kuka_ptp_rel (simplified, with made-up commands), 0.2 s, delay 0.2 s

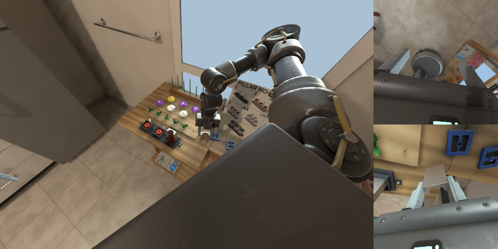R joints 98 53 -121 131 -64 -3 21, 346 -314 94, -14 10 -98, -61 -79 0, 50. L joints 120 55 -129 106 -72 12 -1, 481 440 203, 0 0 -100, 68 -74 0, 110. Torso joints 815. Base. Head -34 54. Camera 112 -42 651, 49 -33 -81, -56 -83 0

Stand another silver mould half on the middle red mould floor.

R: PTP_REL {A1 5.12, A2 -5.93, A3 2.88, A4 -5.12, A5 -0.47, A6 7.76, A7 7.66}
R: GRIP(35.7)
L: PTP_REL {A1 0.13, A2 -0.03, A3 0.06, A4 0.25, A5 -0.11, A6 -0.01, A7 0.25}
